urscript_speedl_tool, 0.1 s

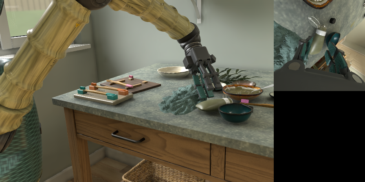R 224 263 875, 19 75 -64, 22 -66 -71, 50. Camera 327, -2 28 96, 100 6 0

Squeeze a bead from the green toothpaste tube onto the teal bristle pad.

speedl(in_tool([-0.030, -0.020, 0.069, 0.00, 0.00, 0.00]), a=5)
rq_move(141)
